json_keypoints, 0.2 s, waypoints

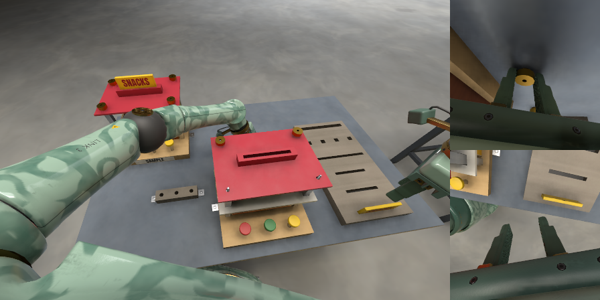R 366 -320 245, 1 0 -100, 69 -72 0, 40. L 565 -15 19, -6 -43 -90, 99 -13 0, 26. Base. Camera 147 14 584, 59 12 -80, 19 -98 0
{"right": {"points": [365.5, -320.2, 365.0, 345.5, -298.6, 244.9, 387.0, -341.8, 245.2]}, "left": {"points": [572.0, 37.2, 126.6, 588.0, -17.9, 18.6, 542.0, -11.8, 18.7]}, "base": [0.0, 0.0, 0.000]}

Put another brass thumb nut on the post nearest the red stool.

{"right": {"points": [365.4, -320.1, 365.1, 345.4, -298.5, 245.0, 386.9, -341.7, 245.2]}, "left": {"points": [571.3, 36.7, 144.1, 574.5, -16.5, 36.1, 554.4, -13.9, 36.1]}, "base": [0.0, 0.1, 0.000]}
